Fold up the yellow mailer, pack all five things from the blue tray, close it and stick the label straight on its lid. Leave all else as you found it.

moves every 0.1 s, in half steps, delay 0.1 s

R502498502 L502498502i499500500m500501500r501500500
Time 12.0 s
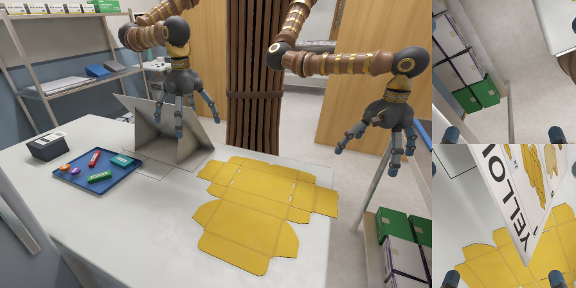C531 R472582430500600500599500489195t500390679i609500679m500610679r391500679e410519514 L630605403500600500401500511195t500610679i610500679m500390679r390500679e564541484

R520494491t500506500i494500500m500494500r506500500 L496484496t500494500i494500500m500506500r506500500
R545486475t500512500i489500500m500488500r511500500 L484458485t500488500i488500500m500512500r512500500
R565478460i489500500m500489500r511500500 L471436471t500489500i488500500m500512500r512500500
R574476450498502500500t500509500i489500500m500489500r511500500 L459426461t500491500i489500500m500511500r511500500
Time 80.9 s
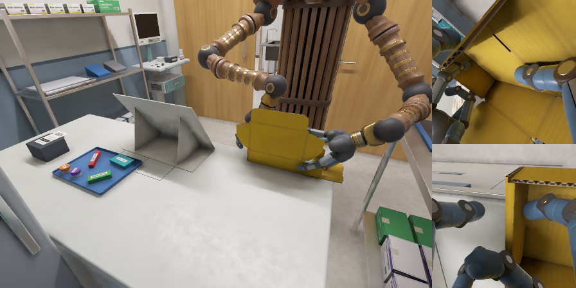C531 R535628455473595513528521406000t500455679i545500679m500474613r455500679e492546529 L585628430425557535551582476108t500531678i583504681m500403679r423500679e715585476

Lt500508499r505499499
Ri500499499 Lt500511499r508499499
Ri500498499 Lt500515500r511499499
Lt500518502r513499499
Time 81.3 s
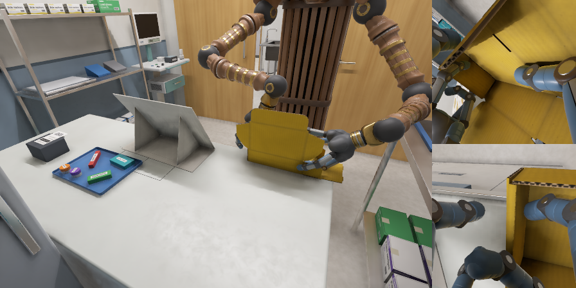C531 R535628456473595513528521406000t500455679i545501679m500474613r455500679e492546529 L585627430425557535551582475108t500531677i583505681m500403679r422501679e715584475

Ri499497500 Lt500520503r515497499
R498500502i498496500
hold
R498500502i496495501
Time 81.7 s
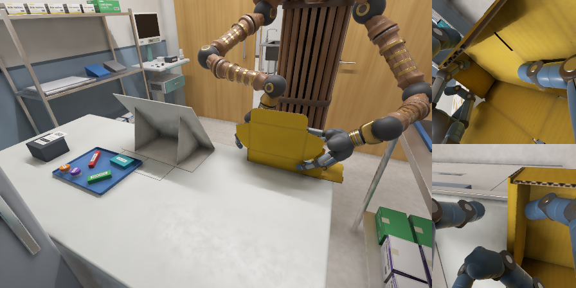C531 R535628456474596513528521406000t500455679i546501679m500474613r455500679e492546529 L584627431426558534552582475114t500536677i583506681m500403679r424502678e715584475

Ri495495501
Ri494494500
R498500502500498500500i494494499
R502500504498498498500i494494498
R504500504i494494497
R502500504500500498500i496495496
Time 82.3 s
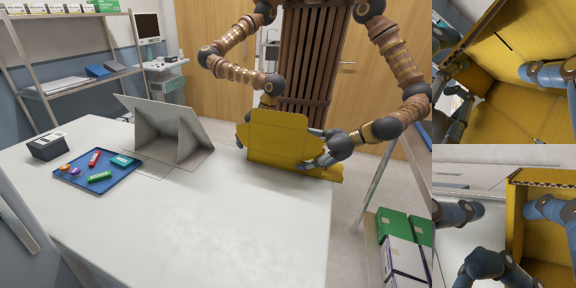C531 R535628456475596512529519406000t500455679i543499680m500474613r455500679e491547530 L584627431426558534552582475114t500536677i584506681m500403679r424502678e715584475

Ri499496497
Ri502498497
Ri504500499
Ri505502501 Lt500497502r514498501
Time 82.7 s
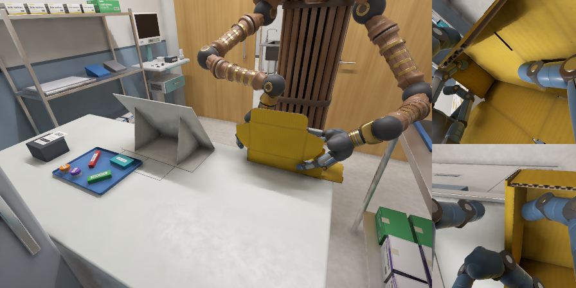C531 R536628456476596512528519406000t500455679i544498676m500474613r455500679e491547530 L584627431426558534552582475114t500537677i584506681m500403679r424502678e715584475

Ri503503503 Lt500495503r515497501
Ri500503503 Lt500494504
Ri498501501 Lr514500500
Lt500503501
